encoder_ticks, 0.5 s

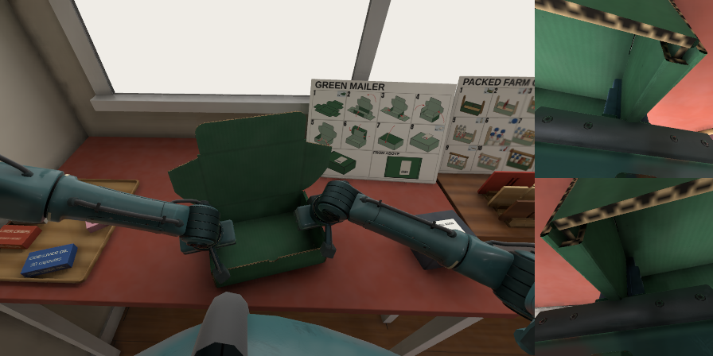R joints 35 39 -57 104 32 -75 48, 479 -175 22, 40 5 -91, -10 99 1, 9. L joints 85 20 -123 102 51 -61 107, 453 79 21, 38 4 -92, -10 99 0, 9. Torso joints 440. Base. Head -8 44. Camera 105 -10 572, 71 -10 -69, -14 -99 0
2441,2493,1397,3230,2415,1194,2595,9,3013,2272,646,3204,2624,1351,3260,9,440,0,0,2048,1959,2552

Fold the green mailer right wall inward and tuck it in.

2479,2437,1372,3185,2411,1177,2605,8,3021,2318,636,3203,2604,1373,3235,5,439,0,0,2048,1959,2552
